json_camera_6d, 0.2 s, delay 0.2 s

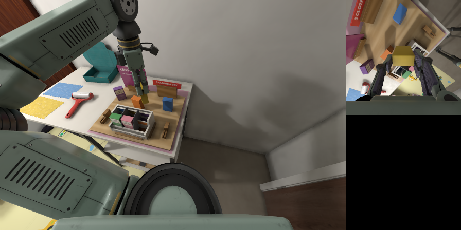R -129 -118 469, 1 63 77, 35 72 -60, 49. Base. Camera 501, 0 -63 -78
{"arm": {"position": [-0.129, -0.118, 0.469], "rotation": [0.938, -0.274, 0.215, 0.348, 0.724, -0.596], "gripper": 0.049}, "base": [0.000, 0.000, 0.000]}

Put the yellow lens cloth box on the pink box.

{"arm": {"position": [-0.162, -0.098, 0.453], "rotation": [0.645, -0.590, 0.485, 0.764, 0.496, -0.412], "gripper": 0.047}, "base": [0.000, 0.000, 0.000]}
